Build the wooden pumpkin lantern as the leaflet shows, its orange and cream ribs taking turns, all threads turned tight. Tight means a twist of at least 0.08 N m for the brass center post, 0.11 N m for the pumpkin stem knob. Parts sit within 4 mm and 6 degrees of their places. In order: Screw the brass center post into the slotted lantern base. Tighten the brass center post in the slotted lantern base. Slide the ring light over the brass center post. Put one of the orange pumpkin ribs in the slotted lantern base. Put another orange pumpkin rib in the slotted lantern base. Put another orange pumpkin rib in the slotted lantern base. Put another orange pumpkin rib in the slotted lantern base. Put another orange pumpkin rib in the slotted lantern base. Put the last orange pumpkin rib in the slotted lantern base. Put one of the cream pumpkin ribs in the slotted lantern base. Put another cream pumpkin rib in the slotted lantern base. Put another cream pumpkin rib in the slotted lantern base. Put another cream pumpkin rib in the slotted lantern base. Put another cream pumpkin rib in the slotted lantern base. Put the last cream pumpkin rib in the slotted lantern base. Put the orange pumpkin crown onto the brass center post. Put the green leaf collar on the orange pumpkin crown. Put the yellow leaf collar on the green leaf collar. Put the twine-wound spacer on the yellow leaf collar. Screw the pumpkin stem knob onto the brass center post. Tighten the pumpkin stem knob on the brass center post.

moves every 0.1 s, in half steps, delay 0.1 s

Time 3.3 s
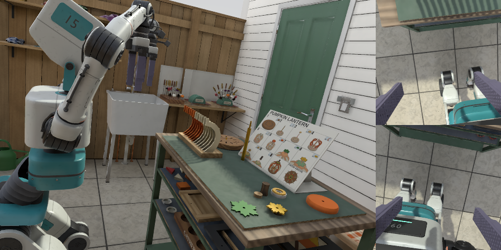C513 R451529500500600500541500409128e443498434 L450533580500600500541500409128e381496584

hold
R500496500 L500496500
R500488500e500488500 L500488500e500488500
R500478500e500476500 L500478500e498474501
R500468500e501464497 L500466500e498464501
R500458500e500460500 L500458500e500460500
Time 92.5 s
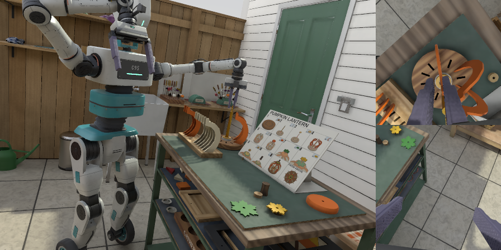C513 R453514498533587463426500433128e361475501 L571556650500600500598500481016e516505697

L400492459500550500500
L391506452501554502500
L387514450501556502500e492500511
L389520449499556503500
L391522450499554503500
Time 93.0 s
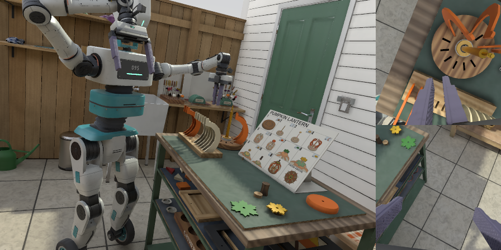C513 R453514499533587463426500433128e361475501 L545554638502600501579499439016e512507703

L400522452499550503500
L409522454500546504500
L425520462500538504500
L443518471499530503500
L467510483499516503500
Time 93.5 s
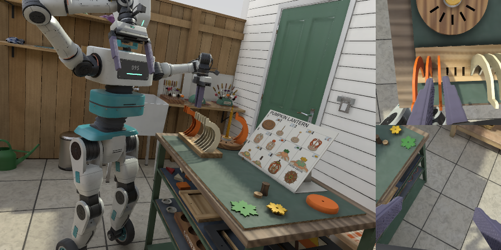C513 R453514498533587463425500433128e361475501 L519559626501600501545500410016e515505700

hold
hold
L500500500
L500504500
L500522500e497500504
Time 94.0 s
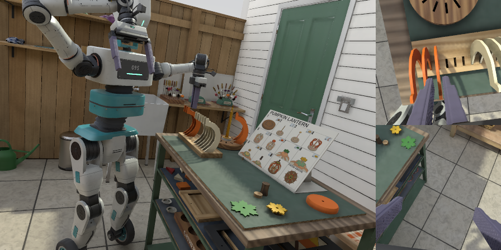C513 R453514499533587463426500433128e361475501 L515561624500600500538500408016e515505698

L502540499
L502544499
L500540500
L500526500
L500512500
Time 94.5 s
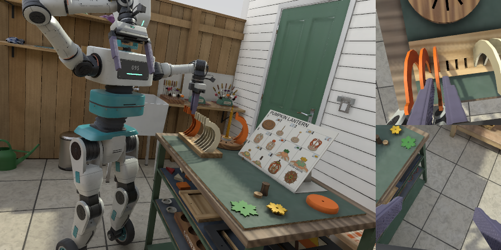C513 R453514499533587463426500433128e361475501 L515570624500600500538500408016e515507699

hold
hold
L500500500499500498484
hold
L500498500500500500500
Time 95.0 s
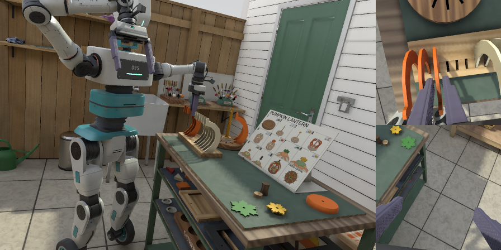C513 R453514499533587463426500433128e361475501 L515571624501600500538500408016e515507699

hold
hold
hold
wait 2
L500480500
L499460498
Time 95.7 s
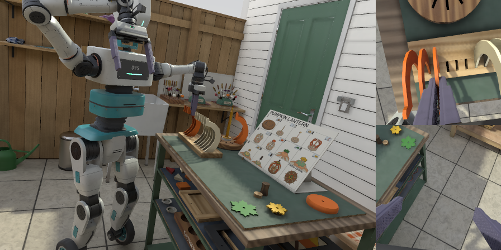C513 R453514499533587463426500433128e361475501 L515571624500600500538500408005e515507699

L500448500
L504448500500506500500
L523458497500530500500
L549470495500558500500
L571482493502582499500e506490486
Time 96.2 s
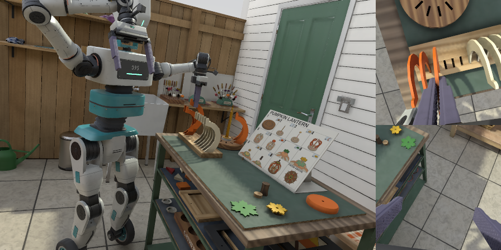C513 R452514499533587463426500433128e361475501 L519558624500600500523500403005e515504698

L583490491502594499500e510490479
L591496490501600497500e512494476
L596502490499600498500
L598506490499600498500
L597510491501600497500
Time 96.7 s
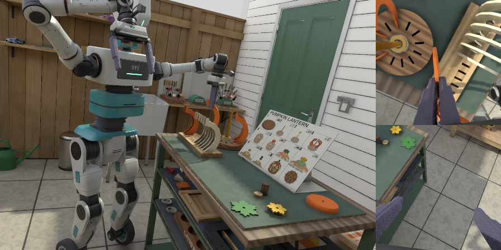C513 R453514499533586463426500433128e361475501 L543556621499600500438499421005e518503692

L594512490500600496500e518498460
L591514490500600496500e517498458
L580518491498592496500e513502464
L566522493499578498500
L541524497501550497500
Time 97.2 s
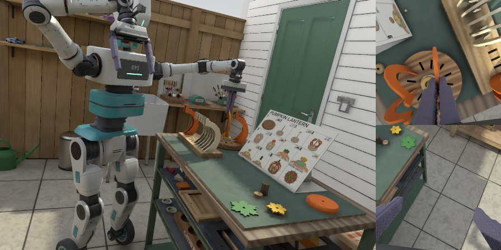C513 R453514498533586463426500433128e361475501 L566560619499600499400499499005e523503681

L515522499
L502514499
hold
hold
L499506498500502500500
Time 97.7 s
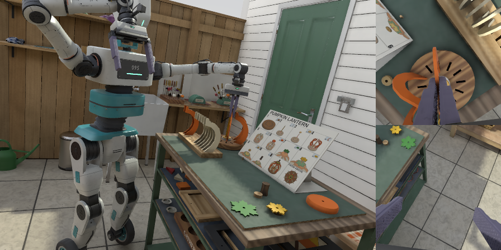C513 R453514499533587463426500433128e361475501 L570564619500600500401500514005e524505678

L499512498
L499516498
L500520500
L500524500
L500524500
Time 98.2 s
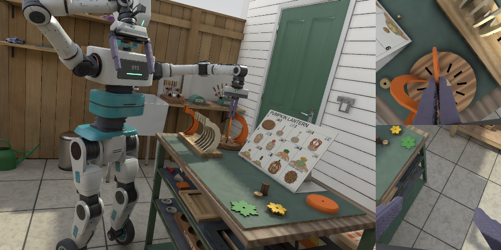C513 R452514498533587463426500433128e361475501 L570568618500600500401500515005e525506678

L498516501
hold
hold
hold
L500502500500500500511
hold
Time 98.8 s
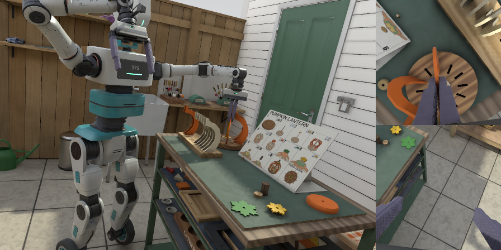C513 R452514499533587463426500433128e361475501 L570570618501600499401501514005e525507679

hold
hold
hold
hold
hold
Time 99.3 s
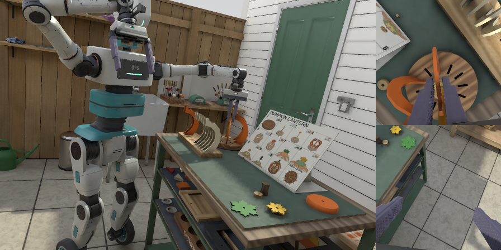C513 R453514499533587463426500433128e361475501 L569571618501600499401501514016e525507679

hold
L500474500
L500448500
L500436500e497472490
L494436501501504502500
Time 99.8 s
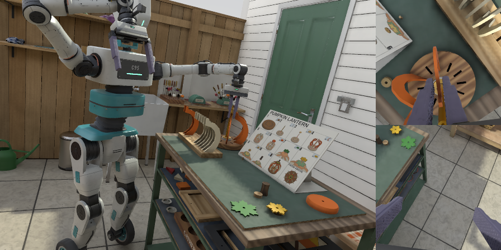C513 R453514499533587463426500433128e361475501 L569564618501600499401501515016e524506679

L466452508501518502500
L433472514500534500500
L407490520500548500500
L389502525502558499500
L381512527502564499500e475518562
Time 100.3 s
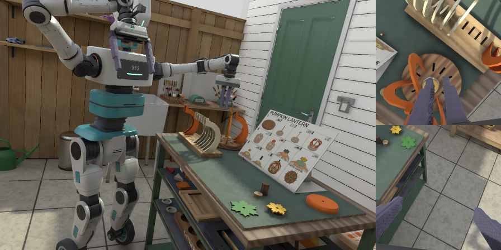C513 R453514499533587463426500433128e361475501 L553555622501600500409501542016e521503686

L377516527501566502500e474518558
L377520527502564504500e475516548
L383520526502560504500
L397520523502552504500
L417518517501544502500
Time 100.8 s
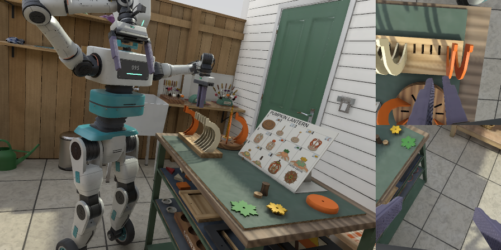C513 R453514499533587463426500433128e361475501 L521559628502600500448501585016e515508700

L451510509501526502500
L482504505
hold
hold
hold
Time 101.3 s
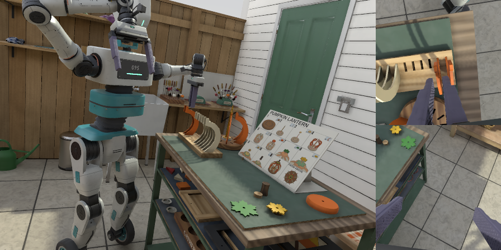C513 R453514499533587463426500433128e361475501 L513561630501600500462500593016e513510704

L499520498
L501540497
L501546497
L500538500
L500524500
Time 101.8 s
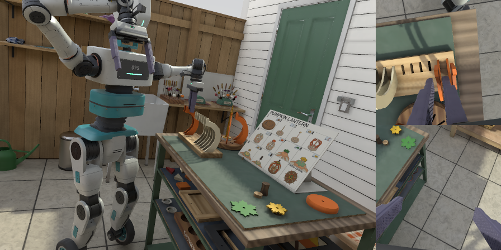C513 R453514499533587463426500433128e361475501 L513569630501600501462500593016e513512704

L500512500
hold
hold
L500500500500500500484
hold
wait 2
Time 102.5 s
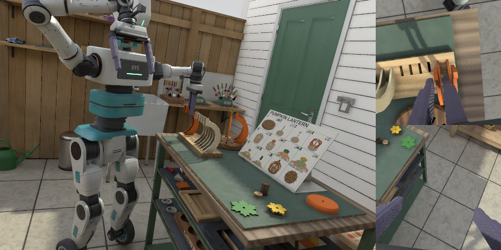C513 R453514499533587463426500433128e361475501 L513571630501600500462500593015e512513704

hold
hold
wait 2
L500480500
L500458500
L500446500
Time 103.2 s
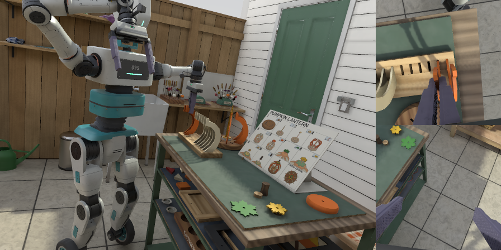C513 R453514499533587463426500433128e361475501 L513568630501600500462500593005e512513704

L503448501500494500500
L524458503500470500500
L547470508501444502500e498488501
L565482514500422500500
L575490520499406498500
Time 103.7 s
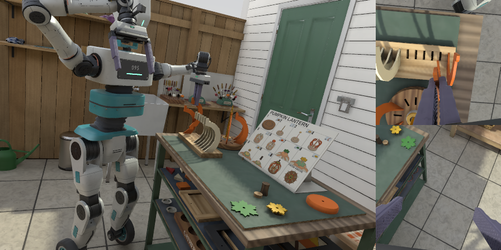C513 R453514499533587463426500433128e361475501 L520557631500600500436500577005e513509703

L582498524499398498500
L585502526502398499500
L586508528502398499500
L584510529501396497500
L579512527501398497500e503498496
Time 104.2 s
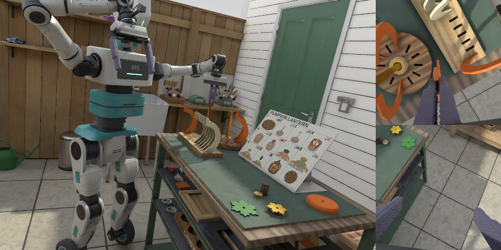C513 R453514498533587463426500433128e361475501 L542557638500600501400500491005e513511704

L573514526499402498500e504492494
L563518522499412498500
L549520518500428500500
L528522511502460499500
L508520503501488497500
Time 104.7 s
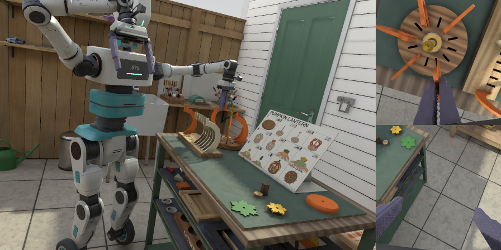C513 R453514499533587463426500433128e361475501 L559562645499600500437500422005e514510702

hold
L500502500500500500500
hold
hold
L497504499
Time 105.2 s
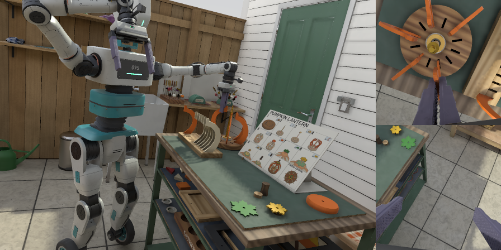C513 R453514499533587463426500433128e361475501 L560564645500600501438501421005e514511702

L496508497
L499508498
L500506500
L500510500
L498518501
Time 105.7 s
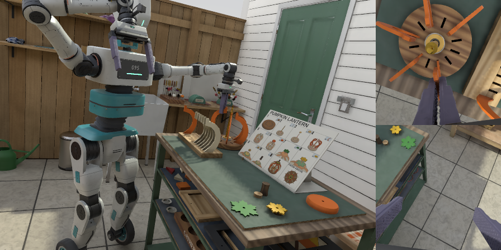C513 R453514499533587463426500433128e361475501 L559566644500600501438501421005e514511702

L500524500
L500524500
L500514500
hold
hold
hold
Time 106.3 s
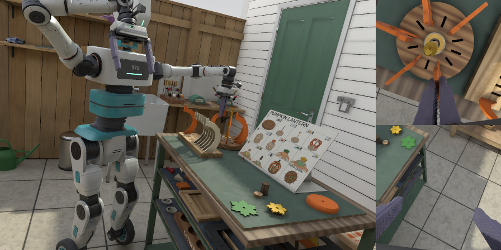C513 R452514499533587463426500433128e361475501 L559570644500600501438501421005e514513703

L500504500500500500511
hold
hold
hold
hold
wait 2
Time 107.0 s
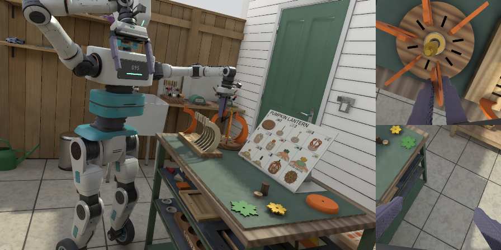C513 R453514499533587463426500433128e361475501 L559571645500600501438501421016e514513703

hold
hold
hold
L500474500
L500448500
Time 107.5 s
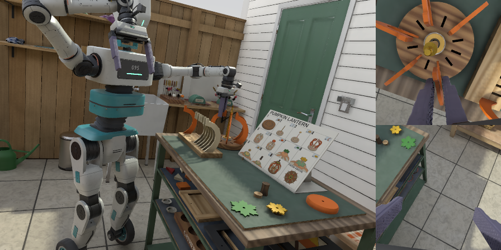C513 R453514499533587463426500433128e361475501 L559570645500600501438501421016e513513703

L500436500
L495438498500498500500
L470452493500482500500
L441472485500464500500
L418488481500450500500
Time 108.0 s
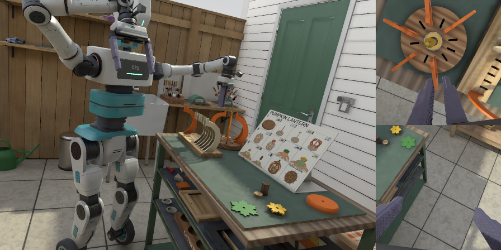C513 R453514499533587463426500433128e361475501 L555555643500600500446501416016e514510702

L405500476498440501500e485500519
L396510476499434503500
L392514476499432503500
L393518480499434503500
L399522486499438503500
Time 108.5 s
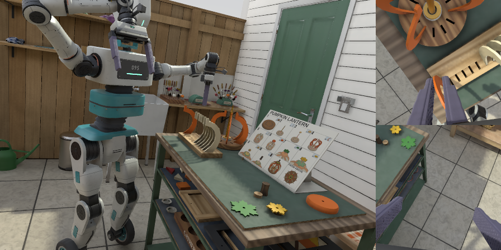C513 R453514499533587463426500433128e361475501 L528557637501600500501500400016e510511706

L412522495499448503500
L430518504498458501500
L460512505499476503500
L485504501499492503500
hold
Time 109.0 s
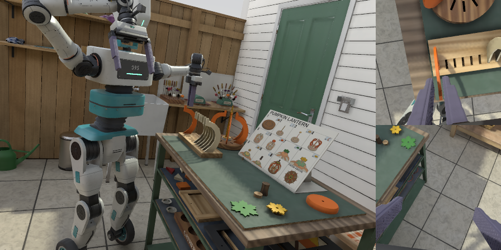C513 R452514499533587463426500433128e361475501 L510561637501600500538500407016e508513709

hold
L502522499
L503544501
L503548501
L502540499
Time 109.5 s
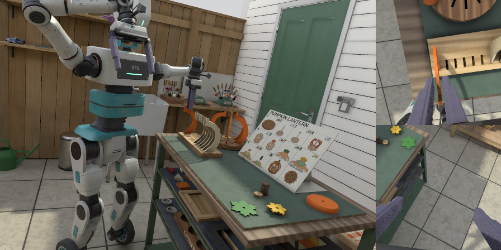C513 R453514499533587463426500433128e361475501 L510567637500600500538500407016e508514710

L500526500
L500512500
hold
hold
L500500500500500500484
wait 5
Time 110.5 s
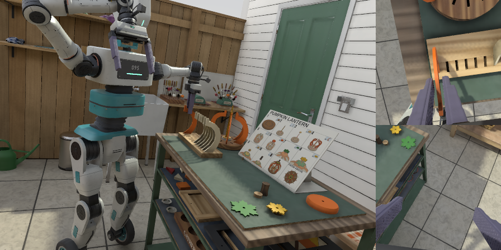C513 R453514499533587463426500433128e361475501 L510572636500600500538500407016e507516711

hold
hold
hold
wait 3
L500478500
L500458500
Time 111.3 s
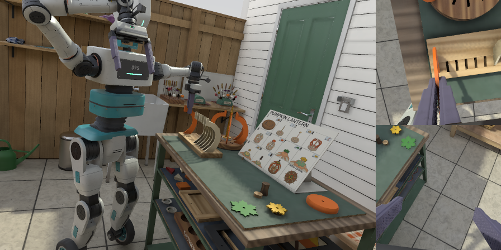C513 R453514499533587463426500433128e361475501 L510572636500600500538500407005e507516711

L499448498
L502448499500504500500
L513456495500528500500
L528466488500556500500e511476481
L537478485502576499500
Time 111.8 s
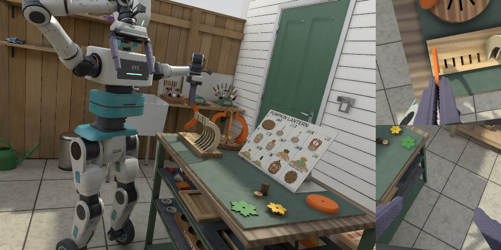C513 R452514499533587463426500433128e361475501 L512559636501600500529499404005e509512708

L545486486502590499500
L551492490500598500500
L555496490499602498500
L556500492501604497500
L556504492501604497500e510492484
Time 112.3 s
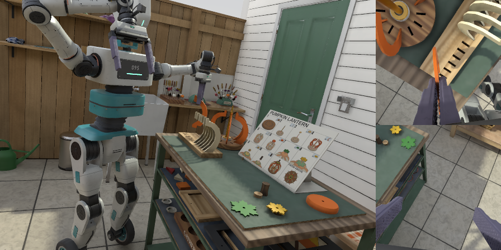C513 R453514499533587463426500433128e361475501 L524555633500600500448500415005e512509704

L556504492499604498500e508490485
L556504492499604498500
L557508493499604498500
L555510494501604497500
L553510493501604497500
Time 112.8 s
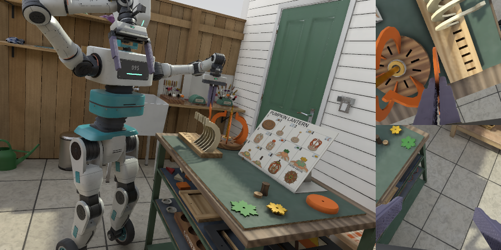C513 R453514499533587463426500433128e361475501 L540557630500600500400500496005e515508699

L550510493499602498500e511494481
L548510493499598498500
L543512496499590498500
L537516497502578499500
L529516496502562499500
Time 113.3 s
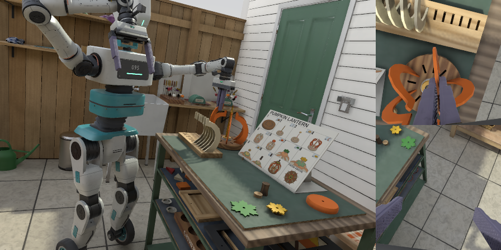C513 R453514499533586463426500433128e361475501 L553560629500600500437500578005e519508694

L514518497499536498500
L504518500
L501510502
L500504500500500500500
hold
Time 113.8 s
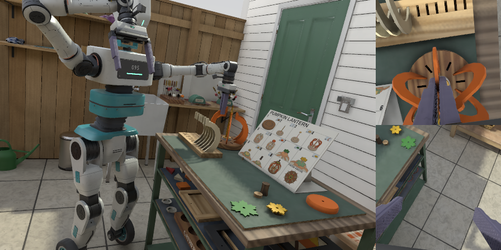C513 R453514499533587463426500433128e361475501 L557564629500600500462500593005e519509693

hold
L497506499
L496512500500502500500
L497518499
L499520498
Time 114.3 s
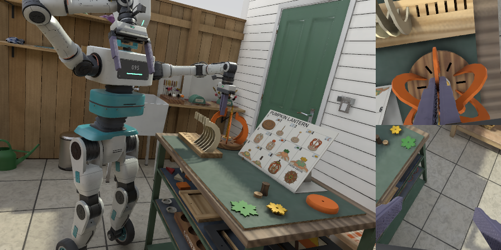C513 R453514499533587463426500433128e361475501 L557565629500600500463500593005e519510693

L500522500
L500524500
L500516500
hold
hold
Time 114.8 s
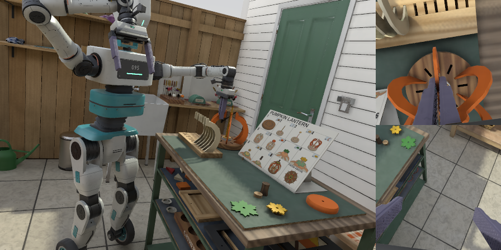C513 R453514499533587463426500433128e361475501 L557571628500600500463500593005e519511693

L500500500500500500511
hold
hold
hold
hold
hold
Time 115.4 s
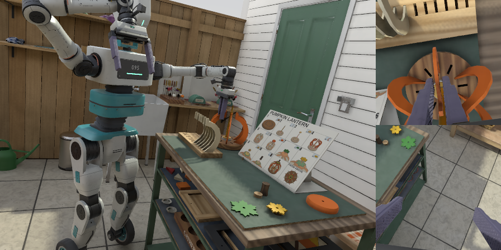C513 R453514499533587463426500433128e361475501 L556571628500600500463500593016e519511693

hold
hold
L500476500e499488498
L500450500e498478496
L500436500
L496438496
